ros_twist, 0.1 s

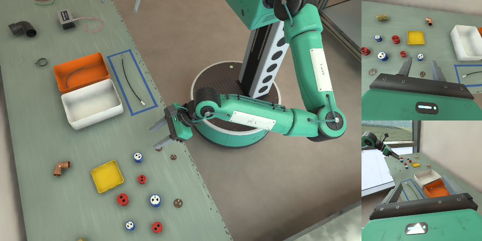R 591 -75 263, 53 81 -26, 84 -47 26, 110. L 653 422 132, 75 -12 -65, -16 -99 0, 51. Camera 746 833 933, -20 -47 -86, -91 41 0

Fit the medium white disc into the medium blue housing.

finished: true
